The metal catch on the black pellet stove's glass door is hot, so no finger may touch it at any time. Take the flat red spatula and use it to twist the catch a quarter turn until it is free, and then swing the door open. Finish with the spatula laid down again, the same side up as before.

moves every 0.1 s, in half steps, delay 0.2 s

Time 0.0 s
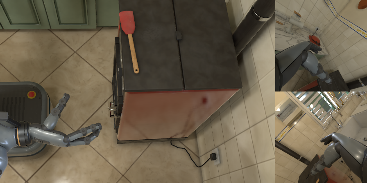C568 R484700312569509572572502431096t517487622i529606624m506607625r482607621e397770257 L461699466596525484486489402096t517513622i529394624m506393625r482393621e363731505

hold
Rt507504501i500503499m500501500
Rt537526501i501512494m500509498r500504499
Rt558557488i503527483m500525493r499513495
Rt553582468i504532476m500533487r497528485
Rt514590453i503525480m500531484r497531480
Rt485568461i502513488m500522484
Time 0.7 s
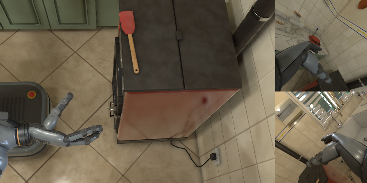C568 R484700312569509572572502431085t564521620i531621616m506623621r481615619e397770257 L461699466596525484486489402096t517513622i529394624m506393625r482393621e363731505

Rt480534480i501506494m500510491r499508492
Rt488510496i500502498m500502497r500501499
Ri498485508m500488508r501495504
Rt502498502i496459511m500465515r502478512
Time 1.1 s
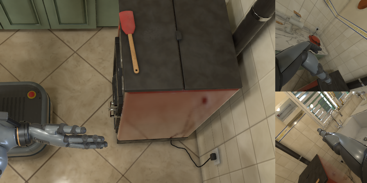C568 R484700312569509572572502431028t563600576i533639601m506649605r479641601e397770257 L461699466596525484486489402096t517513622i529394624m506393625r482393621e363731505

Rt503496503i495448503m500448509r504454512
Rt502497503i496459493m500454500r505451503
Rt502497502m500468492r503462494
hold
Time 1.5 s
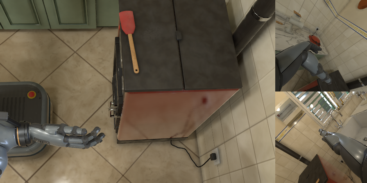C568 R484700312569509572572502431000t565597579i528587609m506599617r483599614e397770257 L461699466596525484486489402096t517513622i529394624m506393625r482393621e363731505

Ri500499499
Rr500497498
R500496500 L500496500
R500486500e500488500 L500486500e500488500
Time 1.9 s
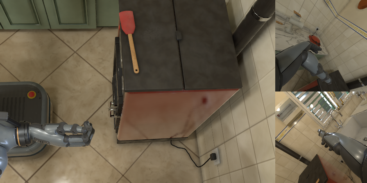C568 R484700312569509572572502431000t567595580i527581605m506585611r484580607e397770257 L461699466596525484486489402096t517513622i529394624m506393625r482393621e363731505

R500474500e498474500 L500474500e500474500
R500462500e498462500 L500462500e500462500
R498454500e502454498 L498454500e500456500
R500450500e504450498 L500450500e502454500
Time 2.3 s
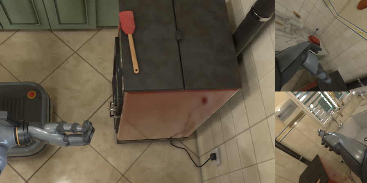C568 R484695312569509572572502431000t567595580i527581605m506585611r484579606e397764257 L461694466596525484486489402096t517513622i529394624m506393625r482393621e363726505

R500450500e504452498 L500452500e502454500
R500456500e502456500 L500456500e500456500
R500458500e500460500 L500458500e500458500
R500460500e500460500 L500458500e500458500
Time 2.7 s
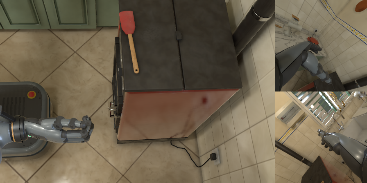C568 R484686312569509572572502431000t567595580i527581605m506585611r484579606e398754257 L461685466596525484486489402096t517513622i529394624m506393625r482393621e364716505

R500462500e498462500 L500462500e500462500
R500462500e498462500 L500462500e500462500
R500460500e500460500 L500460500e500460500
R500460500e500462500 L500460500e500460500
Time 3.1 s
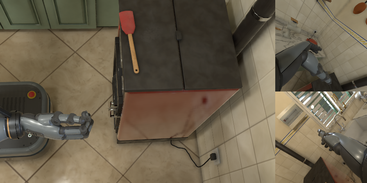C568 R484676312569509572572502431000t567595580i527581605m506585611r484579606e398745257 L461675466596525484486489402096t517513622i529394624m506393625r482393621e364707505

R500460500e500462500 L500460500e500460500
R500458500e500460500 L500458500e500460500
R500460500e500460500 L500460500e500460500
R500462500e498462500 L500462500e498462500
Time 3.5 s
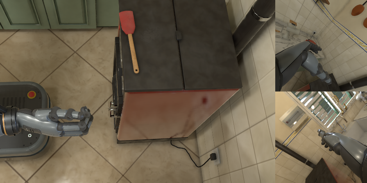C568 R484667312569509572572502431000t567595580i527581605m506585611r484579606e398736257 L461666466596525484486489402096t517513622i529394624m506393625r482393621e364698505

R500470500e494470503 L500470500e496466500
R500484500e494484503 L498484500e496478502
hold
L500500500
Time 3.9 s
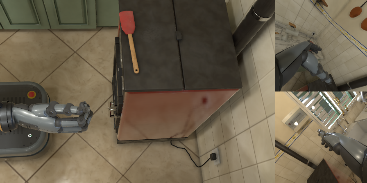C568 R484661312569509572572502431000t567595580i527581605m506585611r484579606e397730257 L461660466596525484486489402096t517513622i529394624m506393625r482393621e363691505

R500498500
hold
hold
hold
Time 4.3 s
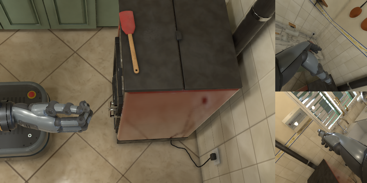C568 R484661312569509572572502431000t567595580i527581605m506585611r484579606e397730257 L461660466596525484486489402096t517513622i529394624m506393625r482393621e363691505

R499498506504496500500
R503496516514490499500
R504492526526484498500e507510507
R505486537536478499500e509510507
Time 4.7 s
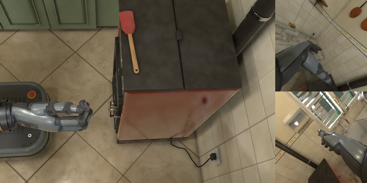C568 R484660314565503576576507435000t567595580i527581605m506585611r484579606e398731258 L461660466596525484486489402096t517513622i529394624m506393625r482393621e363691505

R502482544548470500500e515516513
R500474550560464501500e521522518
R500468550570458504500e524526522
R498462548582452507500e526528524
